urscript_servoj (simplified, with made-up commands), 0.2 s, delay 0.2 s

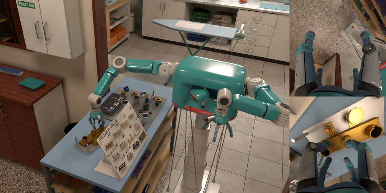R joints 21 90 -55 78 99 -56 74, 323 -657 100, 1 0 -100, 12 -99 1, 50, tips 0 -32 124, 31 0 123, 0 31 123, -31 0 123. L joints 87 49 -59 109 -79 102 -10, 396 140 391, 0 0 -100, 0 -100 0, 126, tips 0 73 123, 73 0 123, 0 -73 123, -73 0 123. Torso joints 561. Base. Camera 1588 227 1348, -77 -32 -55, -40 92 2
right: servoj([0.3697, 1.5689, -0.9513, 1.3623, 1.7276, -0.9800, 1.2963])
right: rq_move(155)
right: set_thumb([0.000, -0.032, 0.124])
right: set_index([0.031, 0.000, 0.123])
right: set_middle([0.000, 0.031, 0.123])
right: set_ring([-0.031, 0.000, 0.123])
left: servoj([1.5263, 0.8502, -1.0282, 1.9068, -1.3704, 1.7789, -0.1692])
left: rq_move(0)
left: set_thumb([0.000, 0.073, 0.123])
left: set_index([0.073, 0.000, 0.123])
left: set_middle([0.000, -0.073, 0.123])
left: set_ring([-0.073, 0.000, 0.123])
set_torso([0.561])
set_base([0.000, 0.000, 0.0000])

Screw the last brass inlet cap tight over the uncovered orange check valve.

right: servoj([0.1794, 1.6746, -0.9008, 1.4178, 1.8414, -0.8685, 0.4629])
right: rq_move(154)
right: set_thumb([0.000, -0.032, 0.123])
right: set_middle([0.000, 0.032, 0.124])
set_base([0.000, 0.000, 0.0001])
